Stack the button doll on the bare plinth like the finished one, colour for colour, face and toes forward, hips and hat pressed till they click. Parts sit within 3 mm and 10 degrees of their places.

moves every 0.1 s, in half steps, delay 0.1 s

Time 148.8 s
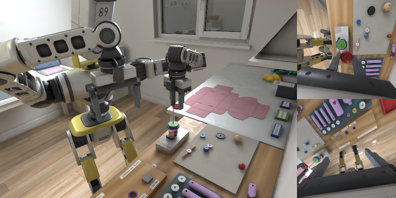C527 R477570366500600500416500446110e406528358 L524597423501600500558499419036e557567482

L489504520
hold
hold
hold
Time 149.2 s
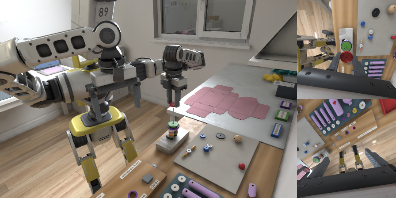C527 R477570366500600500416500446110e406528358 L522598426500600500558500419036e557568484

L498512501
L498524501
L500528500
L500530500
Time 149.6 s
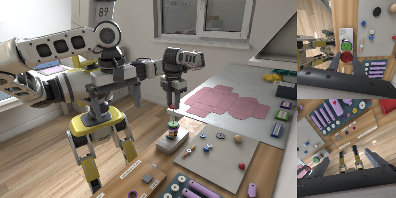C527 R477570366500600500416500446110e406528358 L522601426500600500558500419036e557569484

L500546500
L500564500
L500570500e498516516
L500564500
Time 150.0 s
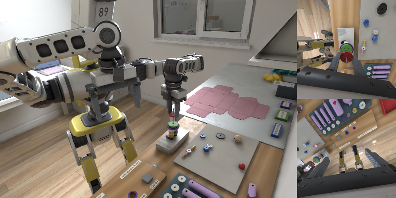C527 R477570366500600500416500446110e406528358 L522612426500600500558500419036e557572486

L500548500
L500530500
L500514500
hold
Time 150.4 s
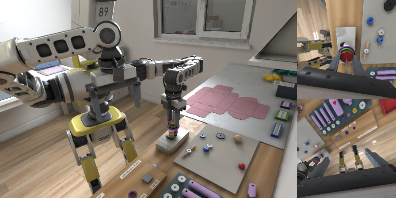C527 R477570366500600500416500446110e406528358 L522622426500600500558500419037e557575488

hold
L500500500500500500510
hold
hold
hold
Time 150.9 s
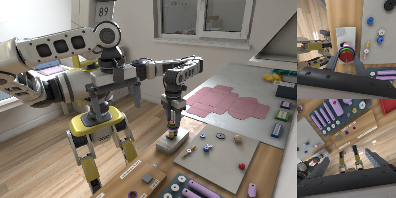C527 R477570366500600500416500446110e406528358 L522622426500600500558500419046e557575488

L502498499
L508484503
L520472507
L548480502
L572496492500500500490
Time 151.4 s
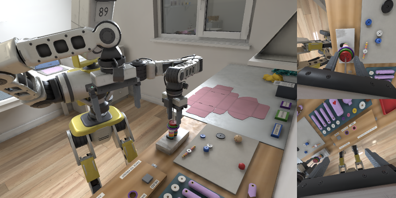C527 R477570366500600500416500446110e406528358 L524619427500600500558500419046e556574490

L578526475
L572552458
L563566449
L556568445
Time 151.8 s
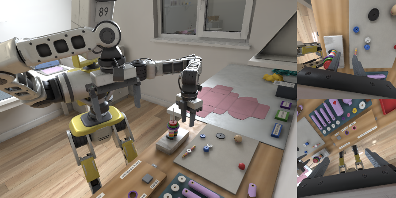C527 R477570366500600500416500446110e406528358 L541625420500600500558500419036e556577489

L553564444
L552556447e505512453
L541538458
L529518471
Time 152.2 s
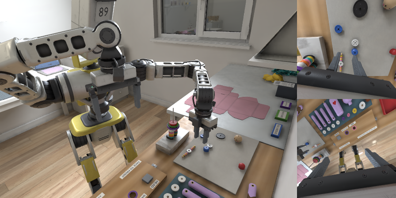C527 R477570366500600500416500446110e406529358 L553638409500600501558501419036e558580480

L516508487
hold
hold
hold
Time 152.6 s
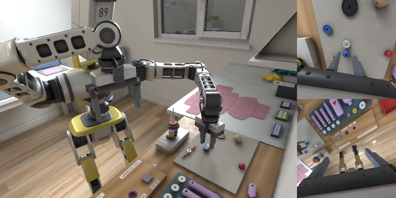C527 R477570366500600500416500446110e406528358 L556639407500600500558500419036e558580479

hold
L499518498
L497534499
L498532501
L500522500
